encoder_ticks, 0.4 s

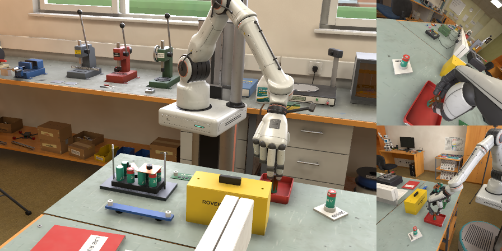R joints -66 28 108 -70 39 91, 394 523 75, 0 1 -100, 97 22 0, 18, tips 21 47 176, 34 85 178, 9 87 178, -14 60 79, -31 59 72. Torso joints 525. Base. Camera 1650 927 686, -81 -48 -33, -52 85 2
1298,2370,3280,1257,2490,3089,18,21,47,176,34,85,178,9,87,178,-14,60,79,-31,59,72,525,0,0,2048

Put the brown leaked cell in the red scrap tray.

1298,2371,3280,1257,2491,3089,28,20,41,176,34,92,178,9,93,178,-14,59,80,-31,58,73,525,0,0,2048
